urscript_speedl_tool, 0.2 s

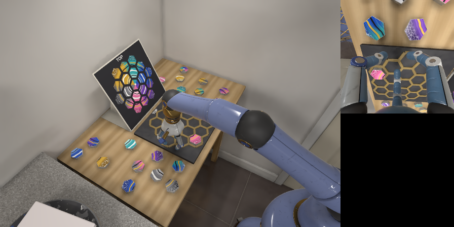R 3 821 583, 1 100 -1, -54 2 84, 49, tips 0 -33 146, 28 16 147, -28 16 146. Base. Camera 892, -1 74 67, 100 1 0

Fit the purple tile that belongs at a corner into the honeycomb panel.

speedl(in_tool([0.198, 0.031, 0.009, -0.01, 0.02, -0.08]), a=5)
rq_move(167)
set_thumb([0.000, 0.000, 0.000])
set_index([0.000, 0.000, 0.000])
set_middle([0.000, 0.000, 0.000])
set_base([0.000, 0.000, 0.00])
